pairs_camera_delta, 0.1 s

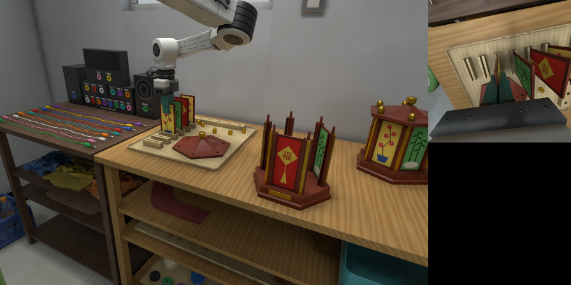R -182 -127 1040, -2 92 39, 43 -34 83, 7. Base. Camera 415, 3 -92 -39

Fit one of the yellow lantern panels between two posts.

position x=+0 y=-4 z=-2 grip=-7 | base forward=+0 left=+0 turn_left=+0.0
